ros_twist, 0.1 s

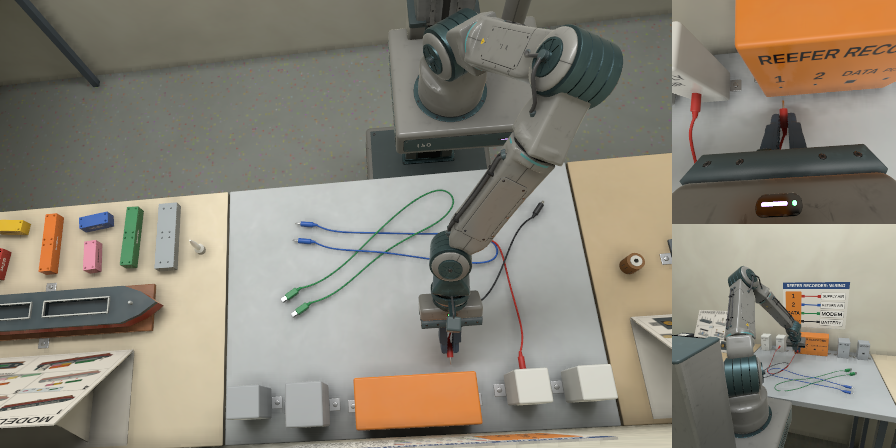R 633 -59 53, 58 1 -82, 2 -100 1, 11. Base. Camera 770 -170 1155, -34 -9 -94, 3 99 -10

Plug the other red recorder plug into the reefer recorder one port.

twist: {linear: {x: 0.022, y: 0.002, z: 0.000}, angular: {x: 0.00, y: 0.00, z: 0.00}}
gripper: {position: 0.000}
cmd_vel: {linear: {x: 0.000, y: 0.000}, angular: {z: 0.00}}
